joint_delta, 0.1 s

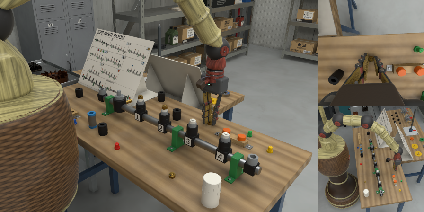R joints 7 49 29 65 0 38 -19, 711 -82 23, -1 0 -100, 21 -98 0, 17. Torso joints 320. Base. Camera -4 -799 558, 50 75 -43, 83 -55 0

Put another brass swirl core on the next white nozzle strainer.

R500492500505500503500483 B500500500
